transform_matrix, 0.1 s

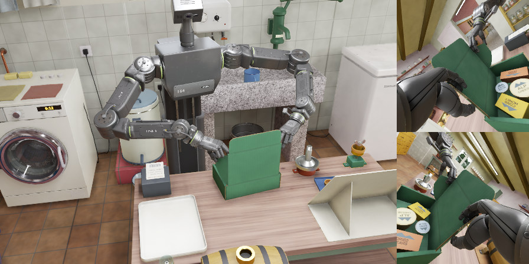R 494 -14 190, 21 32 -92, 53 75 39, 37, tips 13 14 104, 20 63 106, 5 64 105, -8 34 55, -18 33 50. L 504 240 191, 19 -34 -92, -46 80 -39, 37, tips 14 -14 105, 20 -63 105, 5 -64 105, -8 -34 56, -17 -33 50. Base. Camera 1541 -433 1004, -81 26 -52, 32 95 -4
right matrix: -0.818 0.534 0.213 0.494 0.574 0.752 0.322 -0.014 0.012 0.386 -0.922 0.190; gripper: 0.037; thumb: 0.013 0.014 0.104; index: 0.020 0.063 0.106; middle: 0.005 0.064 0.105; ring: -0.008 0.034 0.055; little: -0.018 0.033 0.050
left matrix: -0.869 -0.458 0.187 0.504 -0.495 0.800 -0.340 0.240 0.007 -0.388 -0.922 0.191; gripper: 0.037; thumb: 0.014 -0.014 0.105; index: 0.020 -0.063 0.105; middle: 0.005 -0.064 0.105; ring: -0.008 -0.034 0.056; little: -0.017 -0.033 0.050
base: 0.000 0.000 0.000

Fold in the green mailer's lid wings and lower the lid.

right matrix: -0.818 0.535 0.212 0.494 0.575 0.752 0.322 -0.014 0.013 0.385 -0.923 0.191; gripper: 0.035; thumb: 0.013 0.016 0.104; middle: 0.006 0.063 0.105; ring: -0.009 0.034 0.056
left matrix: -0.868 -0.460 0.186 0.503 -0.497 0.799 -0.340 0.240 0.008 -0.387 -0.922 0.191; gripper: 0.036; thumb: 0.014 -0.015 0.104; middle: 0.006 -0.064 0.105; ring: -0.008 -0.034 0.055; little: -0.018 -0.033 0.050
